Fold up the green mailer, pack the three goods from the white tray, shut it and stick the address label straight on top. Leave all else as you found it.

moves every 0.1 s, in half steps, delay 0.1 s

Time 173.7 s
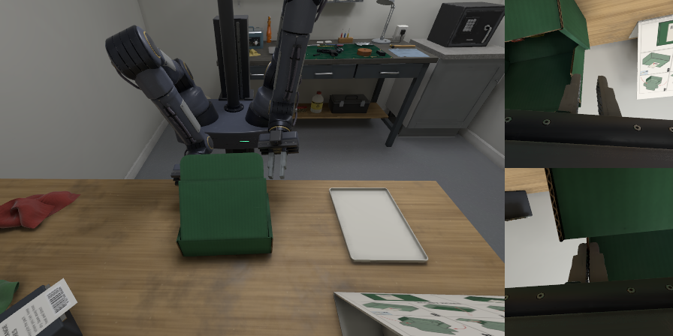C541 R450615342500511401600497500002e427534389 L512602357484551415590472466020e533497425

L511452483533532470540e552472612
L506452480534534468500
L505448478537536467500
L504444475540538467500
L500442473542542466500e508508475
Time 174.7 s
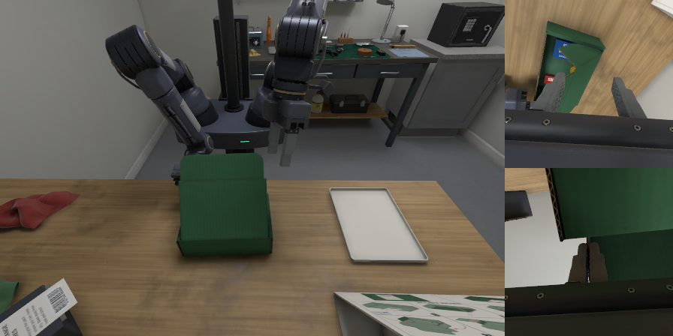C541 R451614342500511401600497500002e427534389 L505580344492598483521485403060e531499422

L402518490521524486500
L388520490511512492500
L387520489
L425512493
L476504499
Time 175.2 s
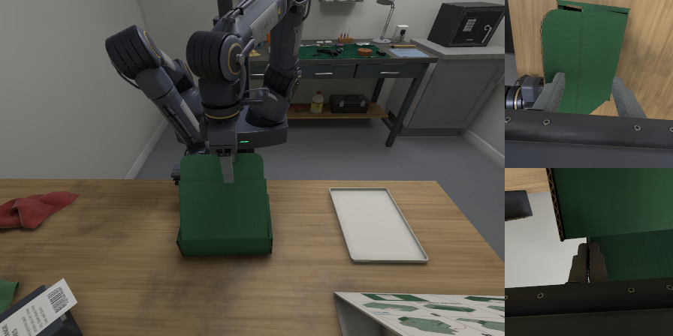C541 R450615342500511401600497500002e427534389 L477585341501600499504499400060e513508408

hold
hold
hold
hold
L501506521
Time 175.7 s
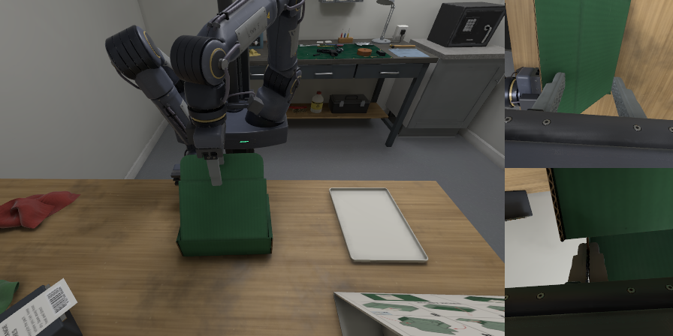C541 R450615342500511401600497500002e427534389 L476585340501600498504498400060e513508408

L500518538
L500528538
L500536531
L500546522
L501548512
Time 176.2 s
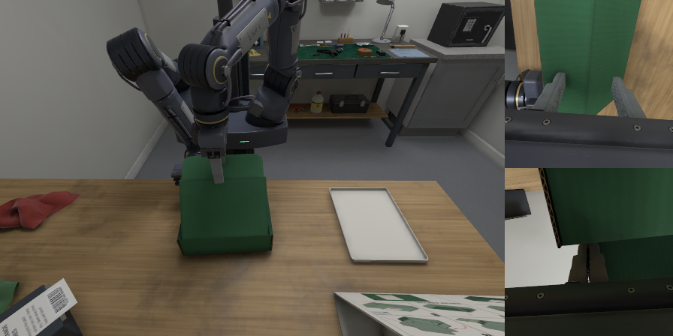C541 R451615342501509400600497501002e428535388 L476592347500600498504498400059e514505411

L501550498
R498498499502502501518 L503544490
L503514499500502500500
R499496506 L503484511
R500492547 L503480513
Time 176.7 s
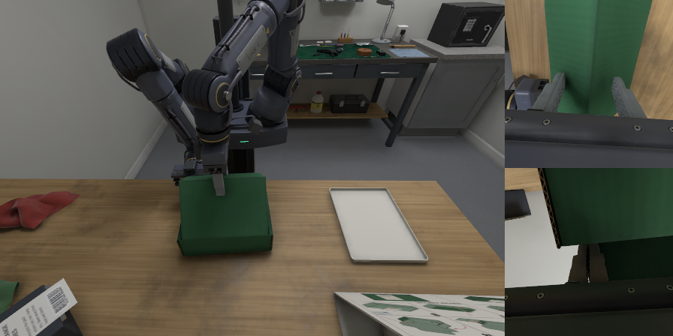C541 R450615342501510400600497500011e428535389 L475598348500600499504499400060e514507409

R494488585504500500500
R466492566514490503500
R442498522526480507500
R453510478532476508500
R478518446534474508500
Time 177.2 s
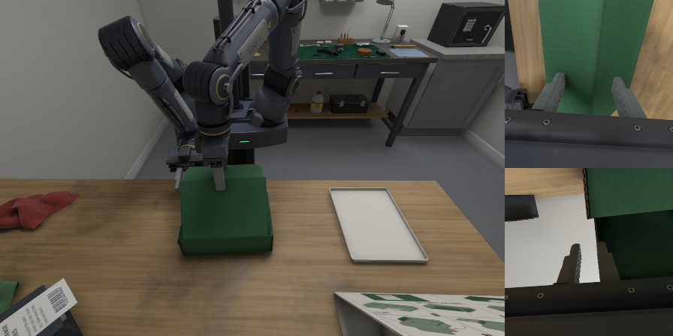C541 R442614353510524403600499510020e417523396 L476597348500600499504499400060e514506410

R498518429534472508500
R506518431532474508500
R512520459520486506500
R517522484
R514524503
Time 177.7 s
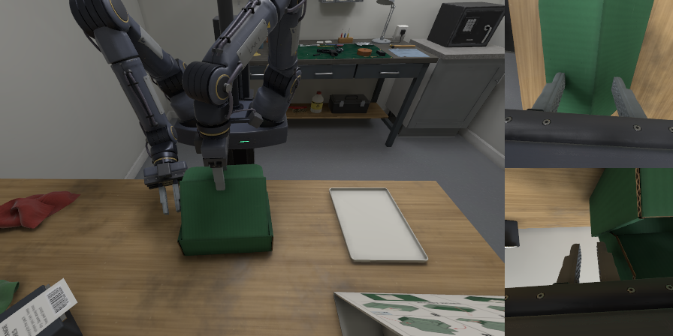C541 R443620338525547415596501529020e411517401 L476597348500600499504499400060e514506409

R507524508
R501516507
hold
R501514507
hold
